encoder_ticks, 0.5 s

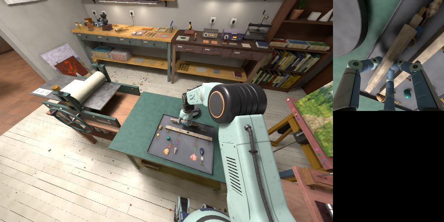R joints -21 47 84 -5 42 -156, 522 211 37, 0 -1 -100, -100 -2 0, 14, tips 0 -23 145, 6 9 139, -6 9 139. Torso joints 283. Base. Camera 46 229 729, 62 16 -77, 24 -97 0
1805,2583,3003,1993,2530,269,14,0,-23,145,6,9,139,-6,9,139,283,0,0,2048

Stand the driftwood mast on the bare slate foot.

1805,2565,3005,1995,2546,267,0,0,-1,134,-6,-3,131,5,-3,131,283,0,0,2048
